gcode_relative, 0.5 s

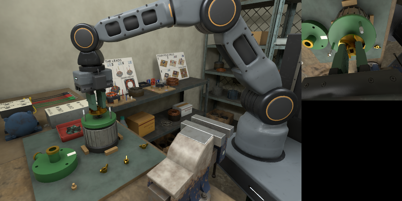R 567 -142 1076, 1 0 -100, -90 -43 -1, 18. Base. Camera 546 368 1259, -26 -90 -34, -96 29 -2

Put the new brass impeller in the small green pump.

G91 G1 X0.4 Y-0.3 Z-12.8 A0.0 B0.0 C0.0 S0.0
